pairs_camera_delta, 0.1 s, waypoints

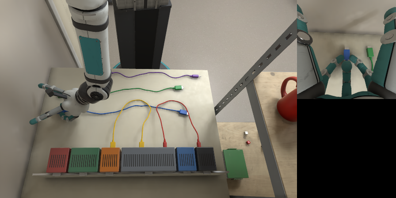R -336 44 757, -73 33 59, 51 -31 80, 91, tips 0 -125 123, 112 -36 129, 11 11 145, 13 -17 93, -12 -7 145. Base. Camera 756, 6 -43 -90

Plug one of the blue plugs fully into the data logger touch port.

position x=+1 y=-27 z=-9 rotation rx=+0.0 ry=+0.0 rz=+0.1 grip=-14 thumb thumb_x=+0 thumb_y=+0 thumb_z=+0 index index_x=+0 index_y=+0 index_z=+0 middle middle_x=-10 middle_y=-10 middle_z=-7 ring ring_x=+0 ring_y=+0 ring_z=+0 little little_x=+12 little_y=+7 little_z=-8 | base forward=+0 left=+0 turn_left=+0.0
